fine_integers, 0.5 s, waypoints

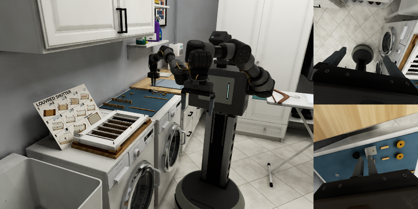R -332 -743 87, 0 0 -100, -14 99 0, 13. L 606 59 335, 0 0 -100, 0 -100 0, 110. Base. Camera 1422 356 692, -80 -48 -37, -52 86 0
-33246,-74282,8700,-2221,31289,-26,1343,60566,5935,33518,-31413,-3,4,11000,0,0,0

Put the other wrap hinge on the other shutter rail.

-33174,-74179,4409,-2359,31354,-98,1343,60562,5915,33520,-31411,-2,3,11000,6,1,4
